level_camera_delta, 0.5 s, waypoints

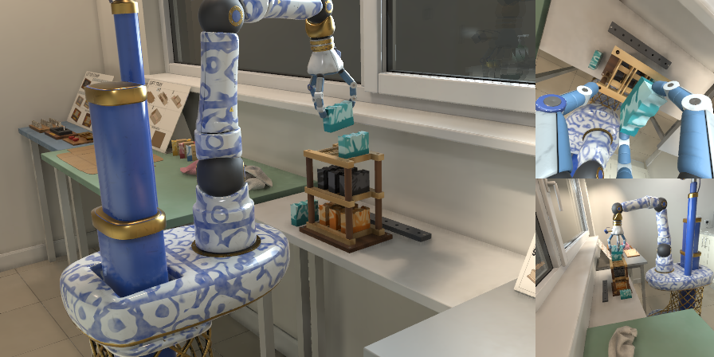R 147 280 1634, 10 99 6, 56 -1 -83, 86, tips 0 -50 147, 45 25 147, -45 25 147. Base. Camera 627, -1 27 96, 100 5 0

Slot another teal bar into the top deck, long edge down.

R510546498501500500486t500500500i485498499m515498498 B500500500
